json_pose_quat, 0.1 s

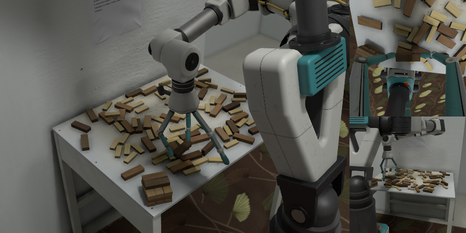R 406 -38 76, -7 -1 -100, -43 -90 4, 139, tips 0 -44 199, 39 23 199, -119 69 177. Base. Camera -222 681 881, 55 -59 -59, -73 -69 1
{"arm": {"position": [0.406, -0.038, 0.076], "rotation": [0.012, 0.974, -0.222, -0.032], "gripper": 0.139, "thumb": [0.000, -0.044, 0.199], "index": [0.039, 0.023, 0.199], "middle": [-0.119, 0.069, 0.177]}, "base": [0.000, 0.000, 0.000]}

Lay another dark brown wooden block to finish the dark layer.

{"arm": {"position": [0.373, 0.055, 0.076], "rotation": [0.006, 0.918, -0.394, -0.034], "gripper": 0.124, "thumb": [0.000, -0.041, 0.199], "index": [0.036, 0.019, 0.199]}}
